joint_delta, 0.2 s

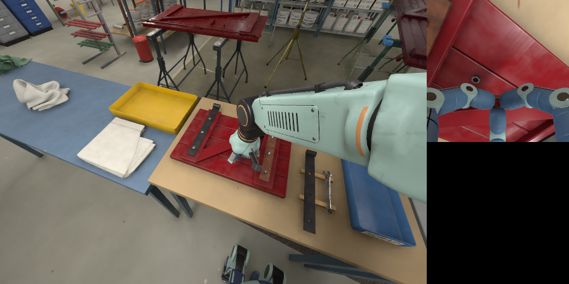R joints -41 11 111 -11 44 -55, 344 293 91, 11 7 -99, -22 97 4, 8, tips 0 -12 132, 10 5 132, -10 6 132. Torso joints 224. Base. Camera 40 244 582, 52 27 -81, 46 -89 0

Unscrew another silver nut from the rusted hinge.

R465539459514562739492t500506496i490494492m510494492 B500500500
